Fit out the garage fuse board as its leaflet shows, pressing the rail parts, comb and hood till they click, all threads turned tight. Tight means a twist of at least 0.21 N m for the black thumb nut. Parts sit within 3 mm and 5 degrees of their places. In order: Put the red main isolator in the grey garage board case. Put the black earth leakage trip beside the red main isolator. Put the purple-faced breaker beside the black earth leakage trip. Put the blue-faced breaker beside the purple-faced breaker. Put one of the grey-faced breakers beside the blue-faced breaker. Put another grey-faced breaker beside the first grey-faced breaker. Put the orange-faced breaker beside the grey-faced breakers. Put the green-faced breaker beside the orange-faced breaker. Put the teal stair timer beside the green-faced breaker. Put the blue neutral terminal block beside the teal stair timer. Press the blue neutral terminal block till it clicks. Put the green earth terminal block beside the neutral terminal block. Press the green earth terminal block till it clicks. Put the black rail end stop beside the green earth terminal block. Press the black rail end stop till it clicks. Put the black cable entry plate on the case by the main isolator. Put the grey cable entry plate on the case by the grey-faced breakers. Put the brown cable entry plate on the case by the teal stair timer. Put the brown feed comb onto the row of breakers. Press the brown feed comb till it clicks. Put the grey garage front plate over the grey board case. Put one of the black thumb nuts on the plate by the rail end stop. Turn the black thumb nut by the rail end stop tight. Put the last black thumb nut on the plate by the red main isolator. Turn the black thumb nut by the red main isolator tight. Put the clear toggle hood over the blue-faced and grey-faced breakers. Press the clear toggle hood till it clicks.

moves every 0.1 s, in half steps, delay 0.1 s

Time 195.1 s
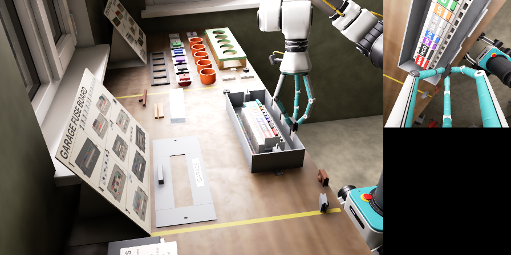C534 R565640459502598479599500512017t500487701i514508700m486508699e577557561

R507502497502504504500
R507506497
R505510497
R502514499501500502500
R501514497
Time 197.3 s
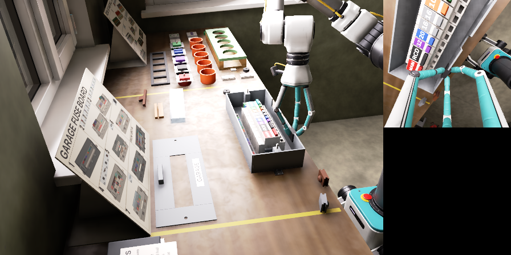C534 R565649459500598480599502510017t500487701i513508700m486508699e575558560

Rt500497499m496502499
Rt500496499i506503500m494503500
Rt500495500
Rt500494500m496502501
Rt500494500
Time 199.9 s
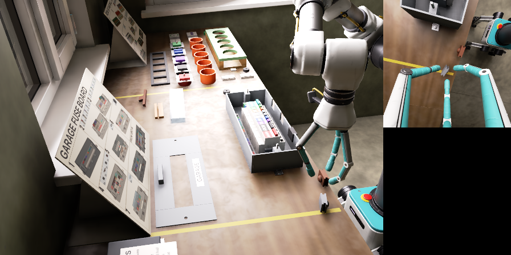C534 R570645400501600499598499481040t500473700i522513699m477513699e584560488

R505542478501502502500
R503530492
R502518499
R503510501
hold
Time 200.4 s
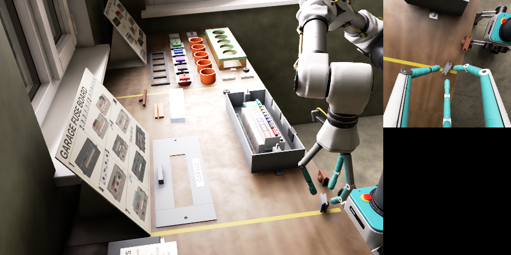C534 R570652397500600500598500480040t500473700i522513699m477513699e584564485

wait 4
R501498502
hold
hold
R504512503
R504524503
R504532503
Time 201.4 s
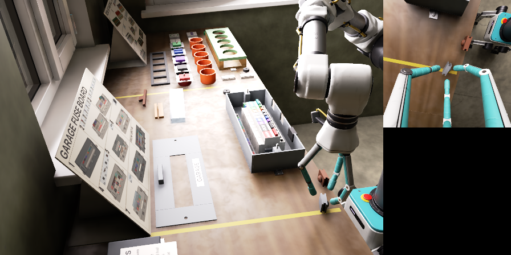C534 R570653397500600500598500480040t500473700i522513699m477513699e583564485

R503528501
R503518501
hold
hold
hold
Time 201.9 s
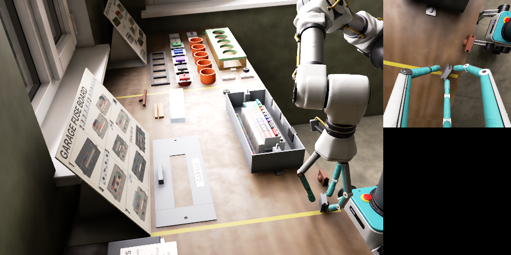C534 R570658397500600500598500480040t500473700i522513699m477513699e582566484

Rt500505501i495497501m505497501
Rt500503502
Rt500504501i494496500m506497500
Rt500506500i495497499m506497499
Rt500507499
Rt500507500
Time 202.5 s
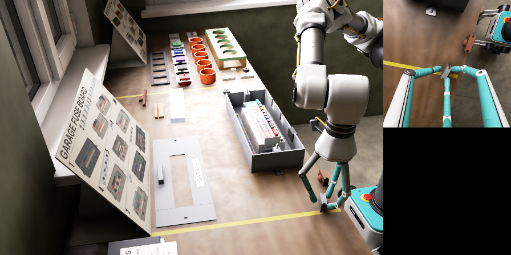C534 R570658397500600500598500480026t500479701i516509700m484510700e582566484

Rt500507500m501499500
Rt500507499
Rt500508498i499499500
R503498501t500510498i498497500m501497500
Rt500510497i498495499m502495499
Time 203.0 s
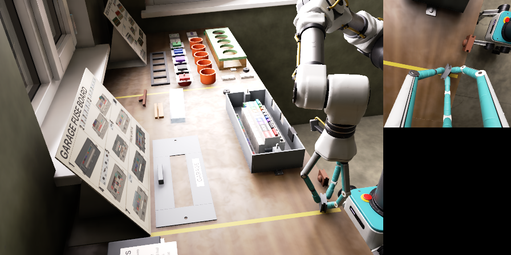C534 R570658397500600500598500480018t500487701i514510700m486510700e582566485

Rt500511497i497493499m502493499
Rt500511496i497491498m503491498
R503494501i497489498m503489497
R501476502
R501452506
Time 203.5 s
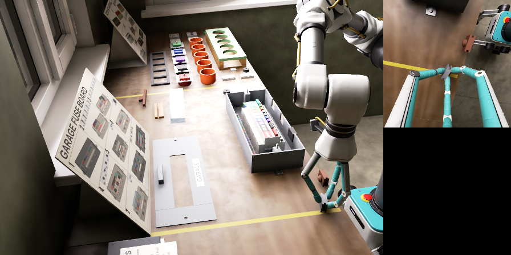C534 R570658397500600500598500480017t500487701i513508700m486508700e582566485

R499422525501498502500e509462524
R498404547502496499500e506450546
R497406577500492500500e497442577
R494424603500490500500e488446599
R490450622500486500500e482454615
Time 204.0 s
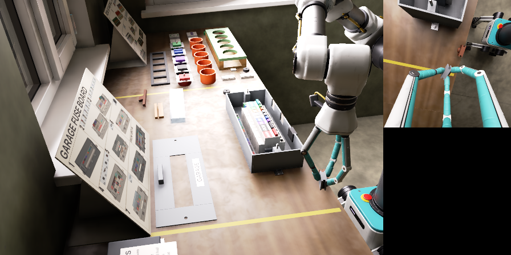C534 R569642404500600500598500482017t500487701i513508700m486508699e583557493

R491468629502486499500
R493484632502486499500
R491492633502486499500
R491496633502486499500
R491496633502486499500
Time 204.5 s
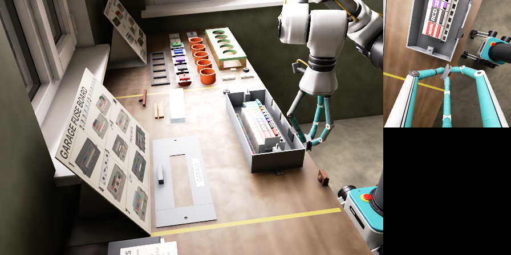C534 R566635436500600500600500494017t500487701i513508700m486508699e579548527

R493496632502486499500e501502626
R492496630502484499500e507506625
R491496629502484499500e512510623
R493496623502486499500e504530620
R493504605502490499500e496546606
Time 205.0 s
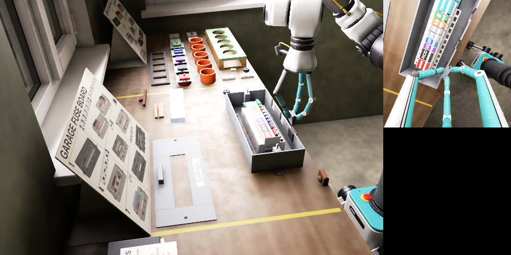C534 R564635466500600499600500505017t500487701i513508700m486508699e581549556

R495514582502492499500
R496520551503494501500
R500520529503496501500
R503516510
hold
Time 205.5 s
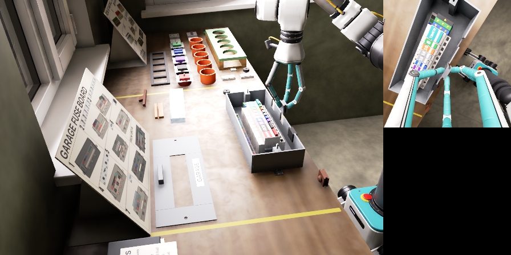C534 R562639481500600500599500511017t500487701i513508700m486508699e581555567

hold
hold
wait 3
R503500496
hold
hold
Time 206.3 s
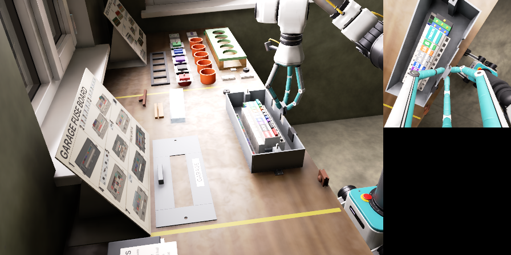C534 R562640481500600500599500511017t500487701i513508700m486508699e580556567

R501498497
hold
hold
R503500496501498497500
R505504496
R505508496
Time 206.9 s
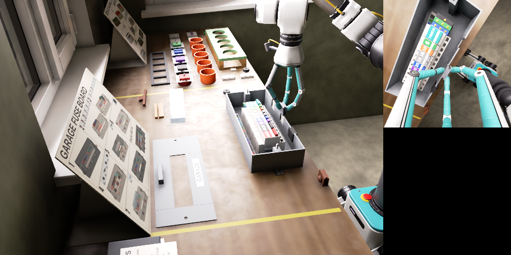C534 R562640481501600500599499511017t500487701i513508700m486508699e580556567

R504512498
R504512498
R502512499
R501508497
hold
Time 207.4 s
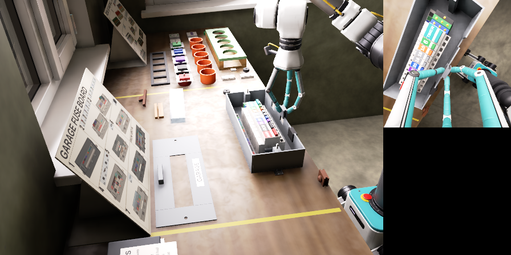C534 R563643480501600501599499512017t500487701i514508700m487508699e579557566

hold
hold
R504508498
R504518498
R501524497
R501524497
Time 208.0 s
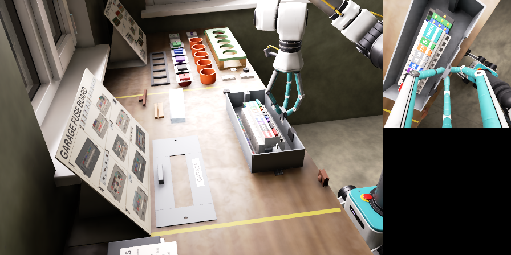C534 R563645480501600501599499512017t500487701i514508700m487508699e578558566

R503520496
R504516498
hold
hold
R501500497
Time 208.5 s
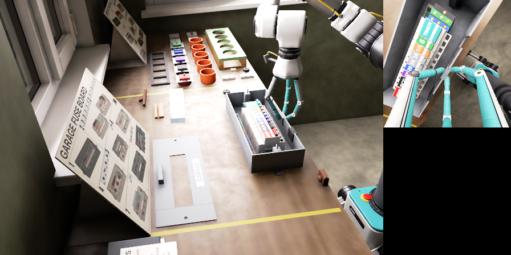C534 R563649480501600501599499512017t500487701i514508700m487508699e577560566

hold
hold
Rt500497498i505503499m495503499
Rm496502499
Rt500497499m496502499
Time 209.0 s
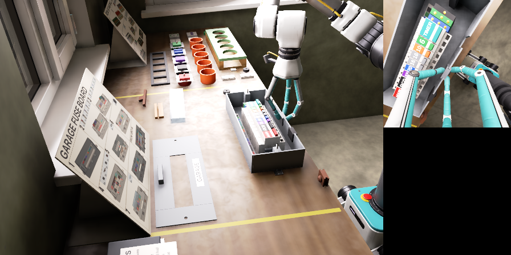C534 R563649480501600501599499512020t500485700i515509699m485509698e577560566

R504498498t500494500i507504500m494503500
Rt500492501i505502501m493504501
Rt500493501i503502501
Rt500494500m498501501
hold
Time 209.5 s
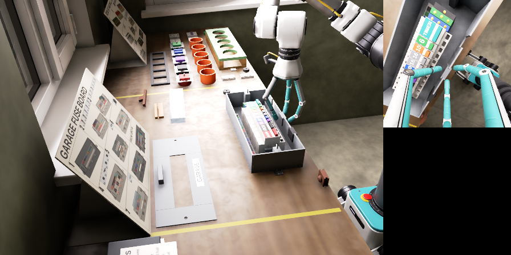C534 R563650480501600501599499512038t500476700i523513700m477513699e577560566

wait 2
R502498499
Rt500501500
hold
R504494498500498500500
R504478494500494500500
R505460487500484500500
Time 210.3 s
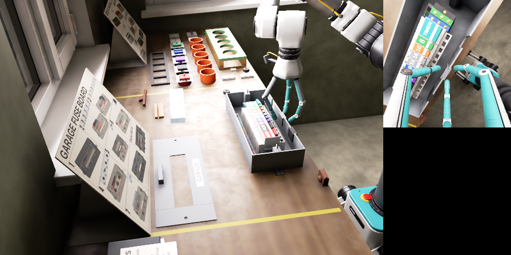C534 R563649480501600501599499513040t500474700i523513700m477513699e577560566

R508450470500460500500e498492481
R511454453500436500500e490494465
R513468440500418500500
R515482435498410501500
R515492435498408501500
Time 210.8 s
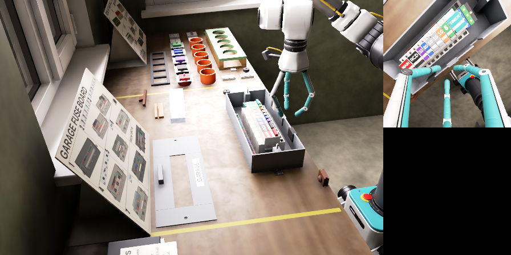C534 R564641472501600501586499551040t500474700i523513700m477513699e576558560

R515496435498406501500
R516498432500406500500e472522442
R516498432500406500500
R516498432499406498500
R517498434497406499500
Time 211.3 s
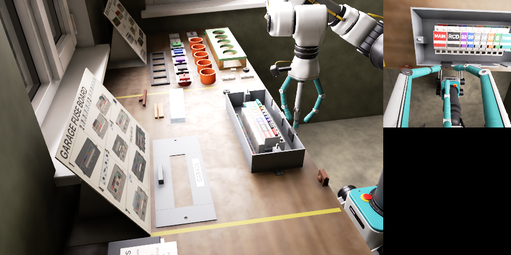C534 R568640457501600501530499595040t500474700i523513700m477513699e570562547

R515498435498406501500
R517498434498406501500e484522439
R516498432498406501500
R516498432498406501500
R515500435498408501500
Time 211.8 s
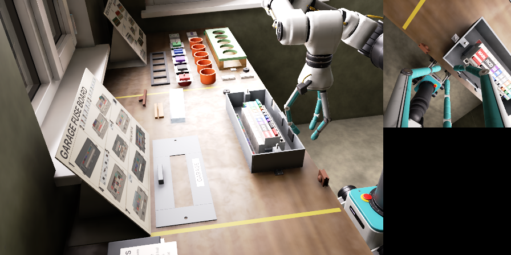C534 R571640443500600501459500591040t500474700i523513700m477513699e566568532

R515500435500406500500
R517500434500406500500
R517504434500406500500e499524438
R515512435498408501500
R515524439498414501500
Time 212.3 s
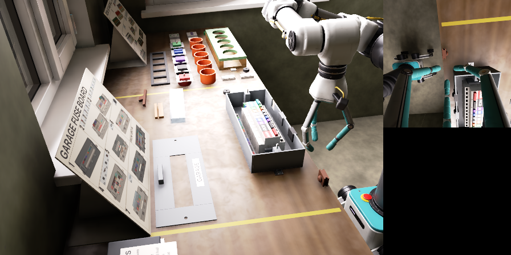C534 R574641427500600501406500534040t500474700i523513700m477513699e565574515

R513540449498428501500
R510548462500446500500
R507546477500468500500
R506534488500484500500
R503522496
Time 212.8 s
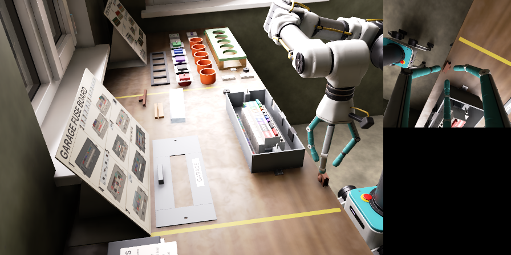C534 R576650419501600500400501497040t500474700i523513700m477513699e564581507

hold
R502504499
hold
hold
hold
R502514499498500501500
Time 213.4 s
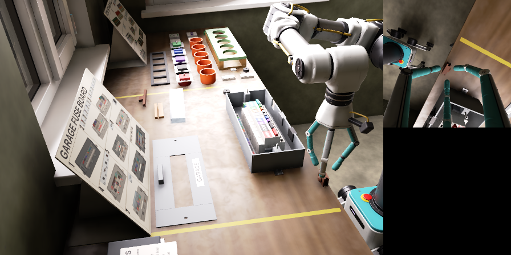C534 R576652419500600500400500496040t500474700i523513700m477513699e564582507

R502526499
R501534502
R500528500
R502518499
hold
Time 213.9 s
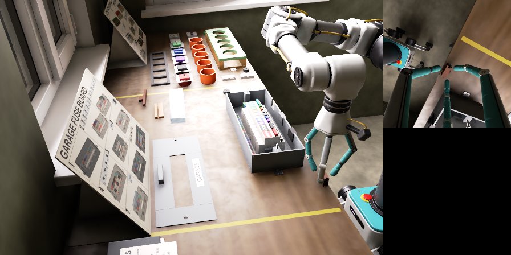C534 R576658419500600500400500496040t500474700i523513700m477513699e563585508

hold
hold
Rt500505501i494496500m505497501
Rt500503502
Rt500504502i494496500m506497501
Rt500506500i495497499m506497499
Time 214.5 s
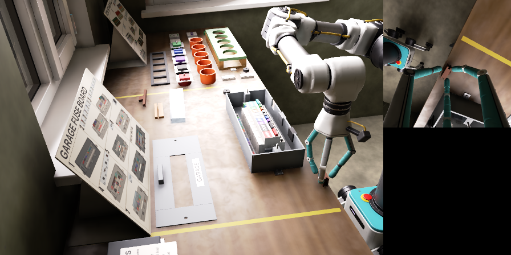C534 R576658419500600499400500496030t500477701i517510700m481511700e562586507

Rt500508499
Rt500508499i498499500
Rt500507499m501499500
Rt500508499m501498500
Rt500508498i499498500m502497500
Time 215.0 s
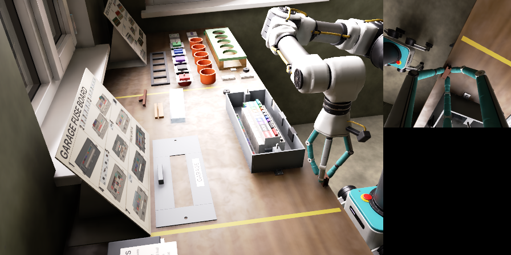C534 R576658419500600499400500496019t500486701i514509700m486509700e562586507

Rt500509498m503495500
Rt500510497i498495499m504493499
Rt500511496i498493498m504492498
Rt500511496i498491497m504490497
R502496499
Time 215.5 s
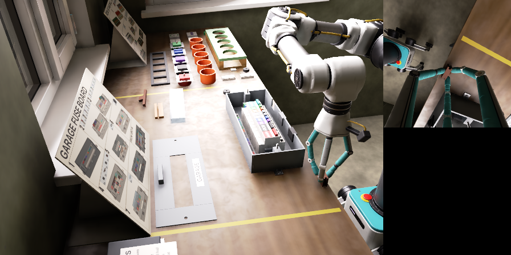C534 R576658419500600499400500496017t500488701i513509700m486509700e562586507

R503478501500502500500
R502452504500506500500
R499420521500522500500e508458521
R494402538500542500500e510442540
R490408562500566500500
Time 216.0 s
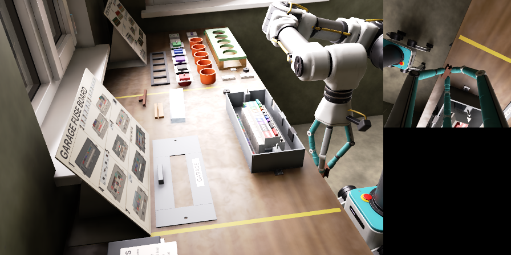C534 R575647422500600499400500508017t500487701i514508699m487508700e564579511

R489426579500582500500
R486452587502592499500
R485472589502596499500
R485486589502596499500e507474592
R485492589500596500500
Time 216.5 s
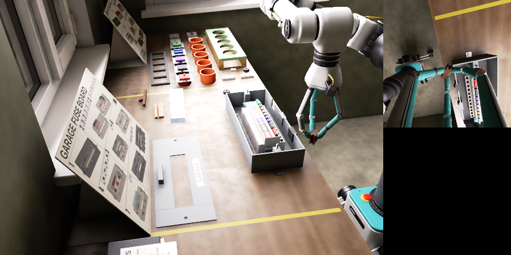C534 R572636439500600499423500564017t500487701i514508699m487508700e564571526

R487496588500596500500
R487496588502596499500
R487496588502596499500
R485498589502596499500e526482592
R485498589500596500500
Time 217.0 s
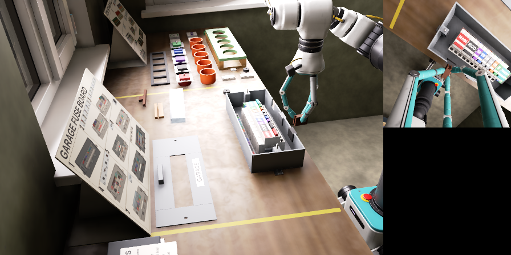C534 R568636462500600499494501600017t500487701i514508699m487508700e569565551

R487496588500596500500
R486496587502596499500
R484498587502596499500
R486498587502596499500e540494578
R487496588500596500500e545496580
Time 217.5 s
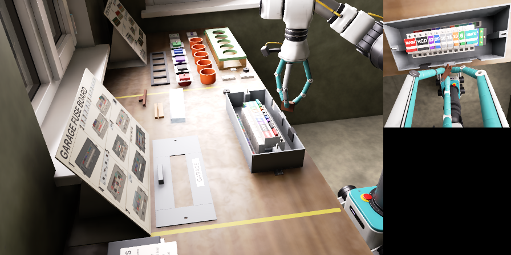C534 R564636482500600499564501577017t500487701i514508699m487508700e577563570

R486496587500596500500e548496577
R487498584500592500500
R488504572502580499500
R492512557502564499500
R495520536502542499500
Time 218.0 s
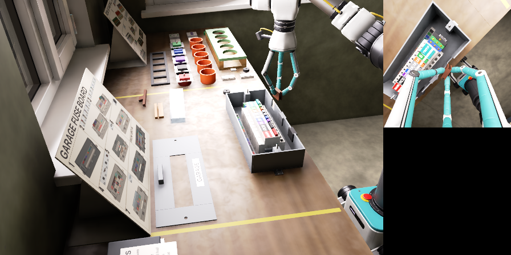C534 R561636499500600499597500526017t500487701i514508699m487508700e585562584

R499522521502524499500
R500516509
R501510502501504502500
hold
hold
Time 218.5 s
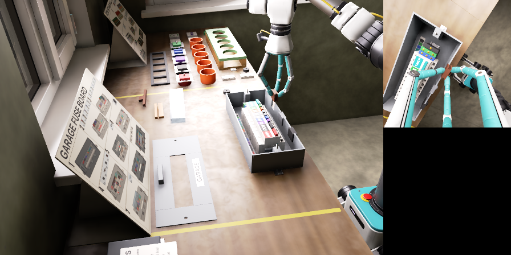C534 R560640503500600500599500511017t500487701i514508699m487508700e587565588

hold
R502500499500500500500
R500502500
R500506500
R502508499498500501500
R504512498
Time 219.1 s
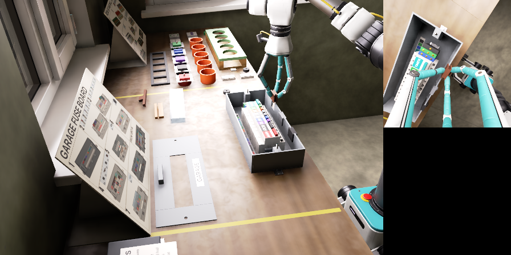C534 R560642503500600499599501511017t500487701i514508699m487508700e587565588

R504512498
R501508497
hold
hold
hold
R502508499
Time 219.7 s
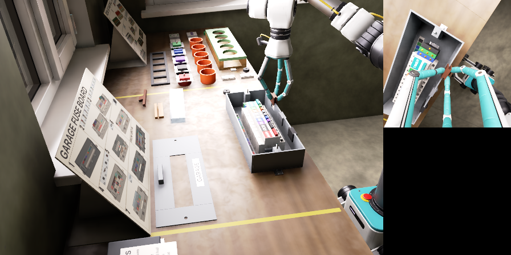C534 R560644503499600499599501511017t500487701i514508699m487508700e586566589

R502518499
R502524499e496508502
R504524498
R504520498
R502516499
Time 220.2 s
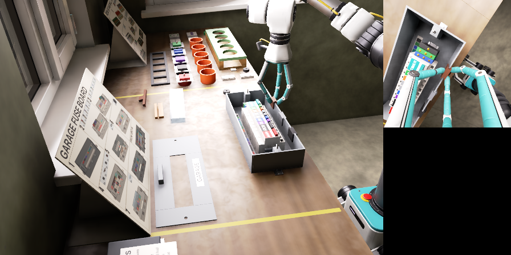C534 R560648503499600499599501511017t500487701i514508699m487508700e586567589

hold
R501502497
hold
hold
Rt500497499i505503500m495503500
Ri505503499m495502499
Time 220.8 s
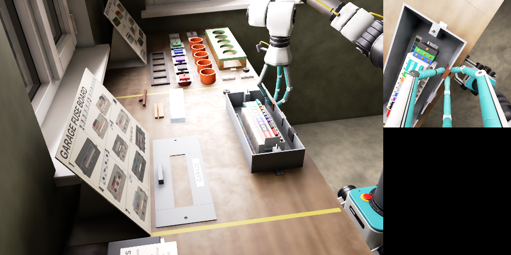C534 R560650503499600499599501511017t500487701i514508699m487508700e585568589

Rt500497499
Rt500495499i506503500m494503500
Rt500493500i504502501
Rt500492501m497502501
Rt500492501m499501501
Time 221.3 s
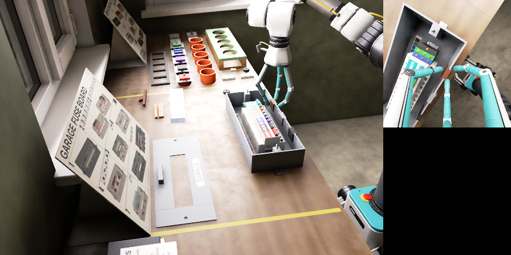C534 R560650503499600499599501511035t500479699i522513699m479513699e585568589

Rt500495500i501500500m499500500
Rt500498500i501500501m499500500
hold
Rt500501500
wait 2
R502484499
R502468499
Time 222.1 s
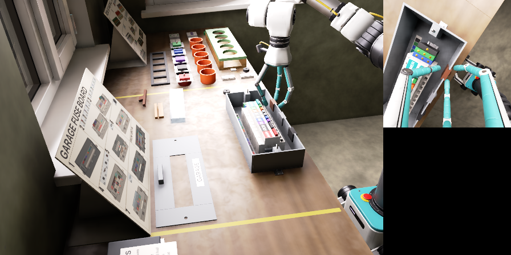C534 R560650503499600499599501511040t500473700i523513700m477513700e585568589

R504446498
R504434498
R504440498
R502456499
R502476499
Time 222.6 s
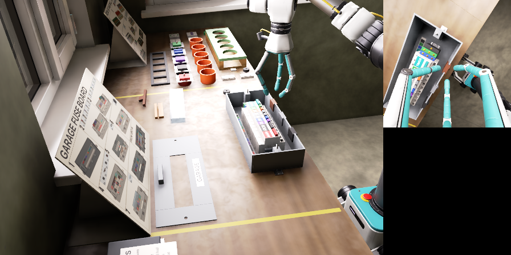C534 R560638503499600499599501511040t500473700i523513700m477513700e588564589

hold
hold
hold
Rt500505501i506504500m494504500
Rt500512497
R503498496t500512497i506504500m494504500
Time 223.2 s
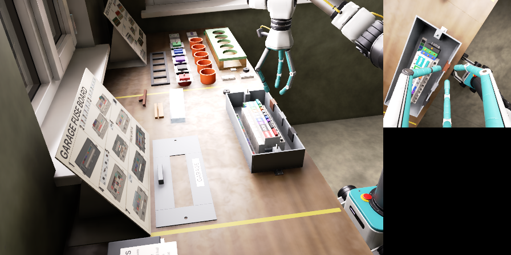C534 R560637503499600499599501511043t500479700i527516700m473516700e588564588

Rt500511497i503502500m496502500
Rt500511497
Rt500511496
Rt500511496
Rt500511496
